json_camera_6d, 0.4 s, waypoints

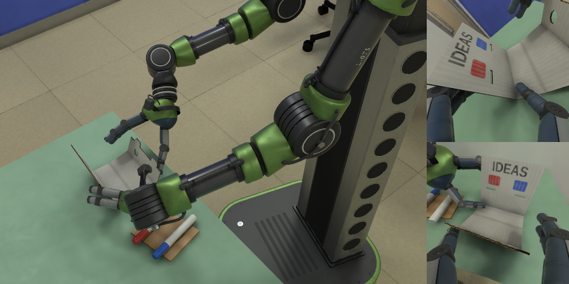R -190 26 1325, -53 84 -8, -83 -50 27, 126, tips 0 -77 145, 12 74 147, -12 74 147. L -237 127 1253, -71 -5 70, 68 20 70, 66, tips 0 39 146, 12 -44 147, -12 -44 146. Base. Camera 1047, 0 -68 -73
{"right": {"position": [-0.190, 0.026, 1.325], "rotation": [-0.188, -0.205, -0.961, -0.826, -0.496, 0.267], "gripper": 0.126, "thumb": [0.000, -0.077, 0.145], "index": [0.012, 0.074, 0.147], "middle": [-0.012, 0.074, 0.147]}, "left": {"position": [-0.237, 0.127, 1.253], "rotation": [0.174, -0.979, 0.109, 0.683, 0.200, 0.702], "gripper": 0.066, "thumb": [0.000, 0.039, 0.146], "index": [0.012, -0.044, 0.147], "middle": [-0.012, -0.044, 0.146]}, "base": [0.000, 0.000, 0.000]}

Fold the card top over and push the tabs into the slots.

{"right": {"position": [-0.232, 0.036, 1.288], "rotation": [-0.324, -0.031, -0.946, -0.830, -0.470, 0.299], "gripper": 0.126, "thumb": [0.000, -0.074, 0.146], "index": [0.012, 0.074, 0.147], "middle": [-0.012, 0.074, 0.147]}, "left": {"position": [-0.235, 0.128, 1.256], "rotation": [0.202, -0.967, 0.153, 0.672, 0.250, 0.697], "gripper": 0.081, "thumb": [0.000, 0.055, 0.145], "index": [0.012, -0.043, 0.147], "middle": [-0.012, -0.044, 0.146]}, "base": [0.000, 0.000, 0.000]}
